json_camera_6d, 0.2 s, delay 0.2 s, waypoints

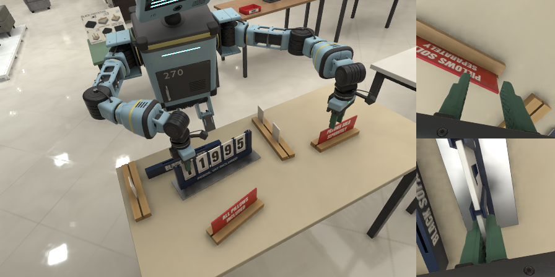R -79 108 949, 11 74 67, 50 54 -68, 4. L 502 -64 979, 12 73 67, -76 50 -42, 40. Base. Camera 811, -12 -73 -67
{"right": {"position": [-0.079, 0.108, 0.949], "rotation": [0.858, -0.409, 0.309, 0.501, 0.539, -0.677], "gripper": 0.004}, "left": {"position": [0.502, -0.064, 0.979], "rotation": [0.643, 0.461, -0.612, -0.758, 0.502, -0.417], "gripper": 0.040}, "base": [0.000, 0.000, 0.000]}

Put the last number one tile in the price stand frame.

{"right": {"position": [-0.079, 0.109, 0.951], "rotation": [0.858, -0.411, 0.309, 0.502, 0.542, -0.674], "gripper": 0.028}, "left": {"position": [0.502, -0.064, 0.979], "rotation": [0.639, 0.460, -0.616, -0.759, 0.504, -0.412], "gripper": 0.040}, "base": [0.000, 0.000, 0.000]}
